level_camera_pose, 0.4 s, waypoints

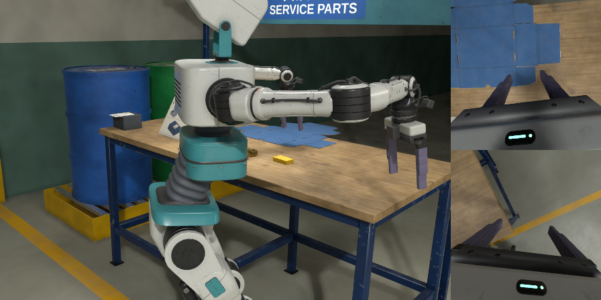R 520 410 1239, 17 98 3, 21 0 -98, 128. L 316 450 2087, 20 95 24, 76 0 -65, 78. Base. Camera 542, 0 26 96, 100 -1 0
R630602560517598503521500402128 L579613772520595524576500435078 B500500500

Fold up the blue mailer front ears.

R630603560 L580619792519595526581500441070
